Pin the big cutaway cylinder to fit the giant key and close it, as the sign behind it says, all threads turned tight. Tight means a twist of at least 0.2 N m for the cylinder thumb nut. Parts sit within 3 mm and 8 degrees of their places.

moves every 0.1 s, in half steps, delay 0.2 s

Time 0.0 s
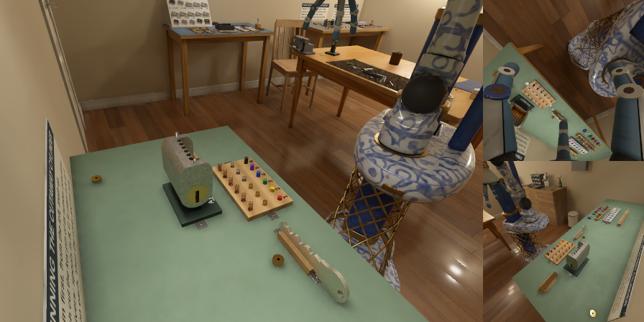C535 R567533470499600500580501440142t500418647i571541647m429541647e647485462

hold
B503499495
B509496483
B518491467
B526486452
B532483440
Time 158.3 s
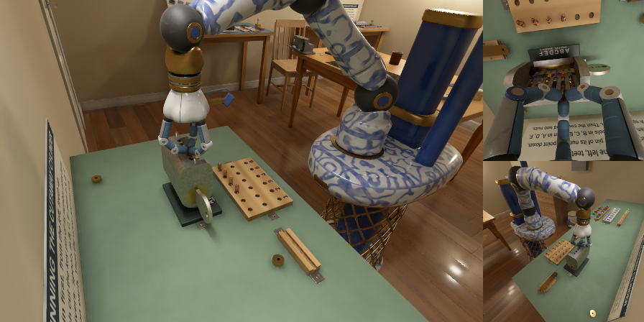C535 R476587379500600500488500401008t500488632i511506632m490506632e537509431

Rt500497500i503502500m497502500
hold
Rt500498500m497502500
hold
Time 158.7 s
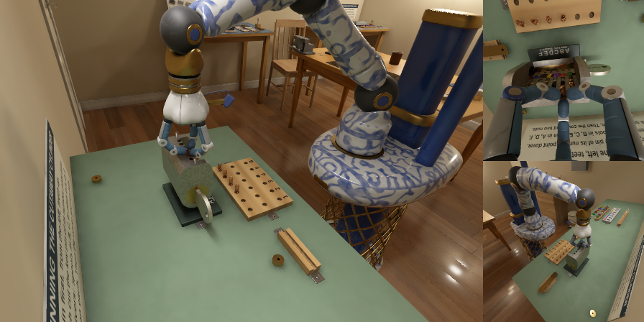C535 R476588379500600500488500401012t500485632i513507632m488507632e537509431

Rt500499501m498501501
Rt500499501
R502490502
R504476503
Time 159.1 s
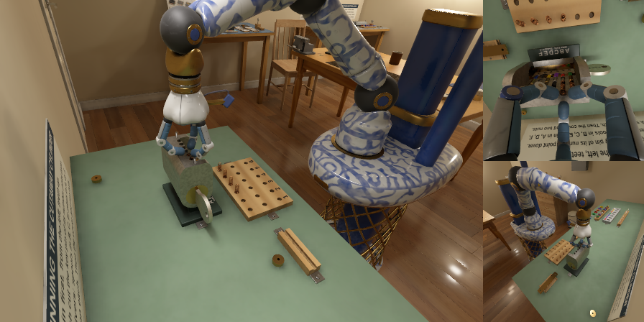C535 R476588379500600500488500401018t500483632i515508632m485509632e537509431

R517474509i500501501
R533484517
R555500529
R573518541
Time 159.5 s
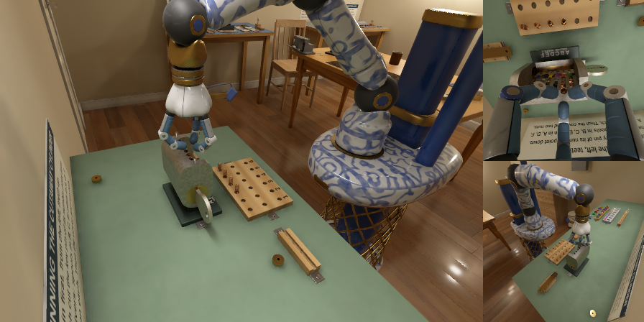C535 R478584380500600500488500401018t500483633i515508633m485509633e538507432

R580542540500502500500e548460534
R571566532500504500500
R560586524500504498500
R554594517500504498500
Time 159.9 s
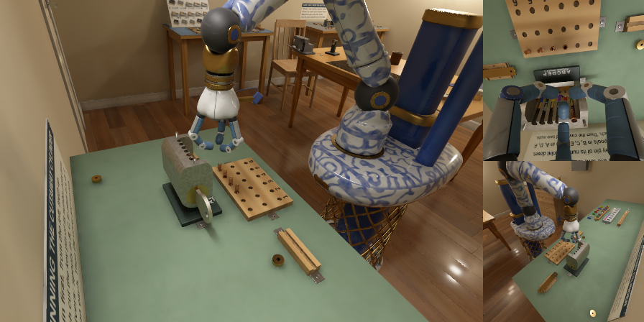C535 R495592389499600500486500401019t500483633i515509633m485509633e550497439

R546588513500504498500
R533576510500504500500
R519566506
R508562502
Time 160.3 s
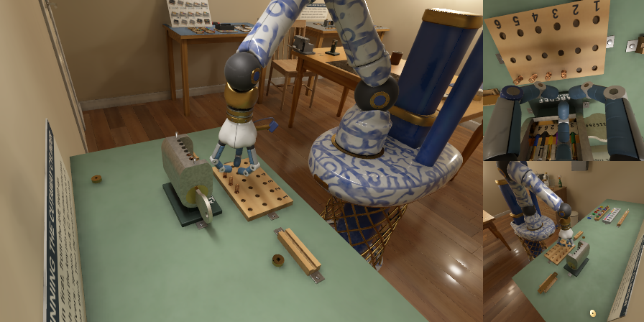C535 R504609391500600500484500401019t500483633i515509633m485509633e549497439

R500550498
R498538498
R498522500
hold
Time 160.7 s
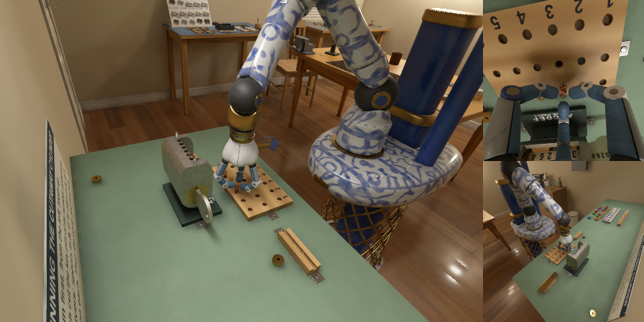C535 R505622391500600500483500401019t500483633i515509633m485509633e543502436

hold
Rt500501500i499499500m501499500
Rt500505500i495497500m504497500
hold
Rt500505500i495497500m505497500
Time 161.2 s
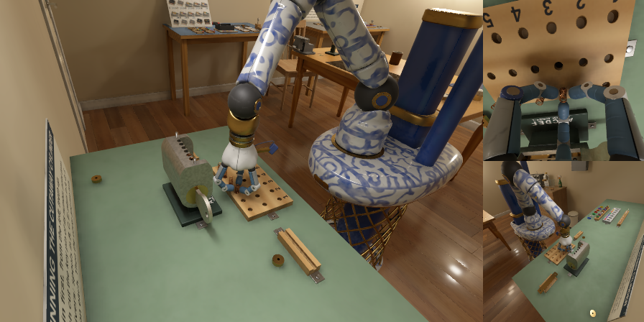C535 R505623392500600500483500401018t500483633i515509633m485509633e542503436

Rt500505500i495497500m505498500
Rt500500499i499499499m501500499
Rt500502497i495497495m505497495
Rt500505495i491495492m509495492
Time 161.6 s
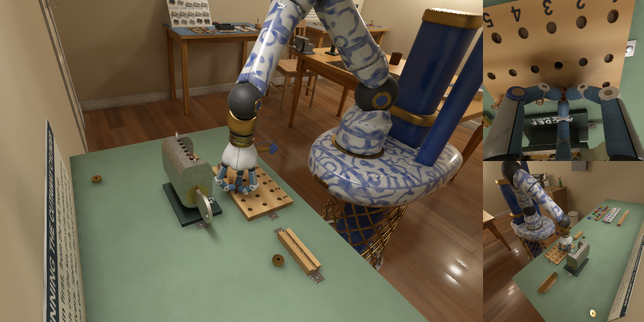C535 R505623392499600500483500401007t500489633i510506634m489506634e542503436

Rt500507495i489494491m510494492
R500490500i490495493
R498474500m509495494
R494454499
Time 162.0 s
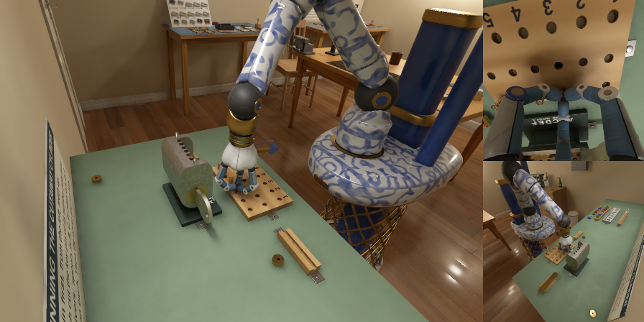C535 R505623392499600500483500401006t500489631i509505632m490506631e542503436

R488438500
R476422499500502498500
R462412497e517488516
R454408495e512492513
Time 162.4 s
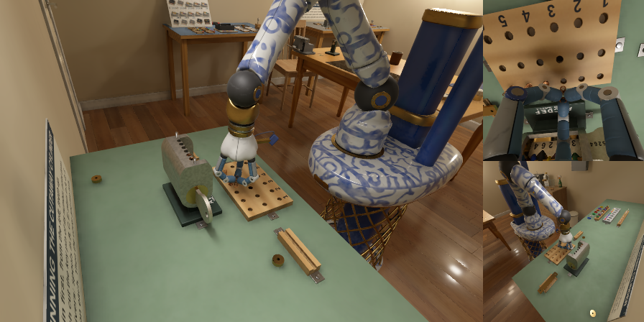C535 R503614391499600500483500401006t500489631i509505632m490505632e547499438

R454406497500502500500e509494508
R452408495
R451412492500502500500
R442432484
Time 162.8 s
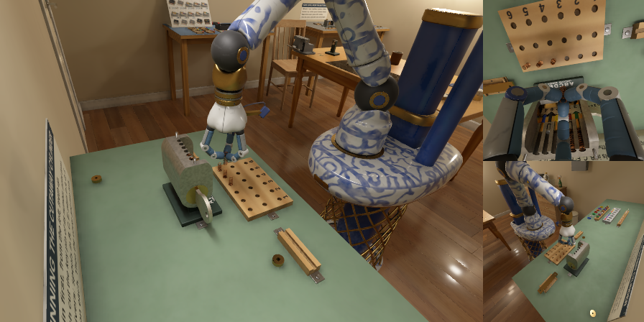C535 R495595391500600500482500402006t500489631i509505632m490505632e550497440

R432454472
R431482468
R439498468
R460510478
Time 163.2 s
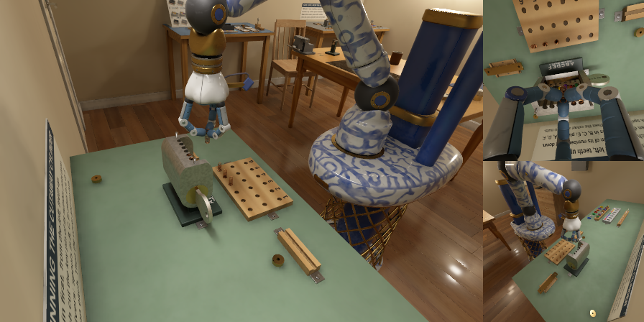C535 R481580387500600500481500402006t500489631i509505632m490505632e542503436

R480518488
R493518496
hold
hold
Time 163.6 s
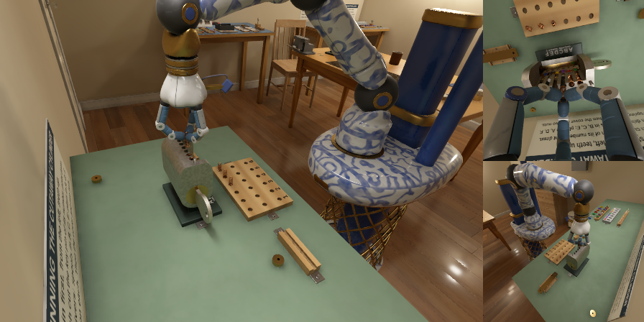C535 R474581383500600500481500402006t500489631i509505632m490505632e538507432

hold
hold
R500504500
R502508500
